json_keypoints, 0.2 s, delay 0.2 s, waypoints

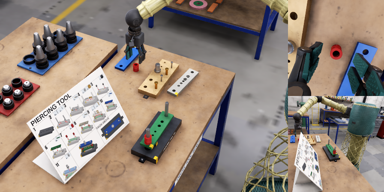R 871 -384 93, -1 0 -100, 92 -38 -1, 62. Base. Camera 651 1275 1387, 8 -73 -68, -99 -10 0
{"arm": {"points": [872.2, -384.3, 213.0, 832.9, -368.3, 93.5, 909.1, -399.8, 92.6]}, "base": [0.0, 0.0, 0.000]}

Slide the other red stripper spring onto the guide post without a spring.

{"arm": {"points": [871.8, -385.9, 202.9, 832.7, -370.6, 83.1, 908.9, -402.1, 82.7]}, "base": [0.7, 0.0, 0.000]}
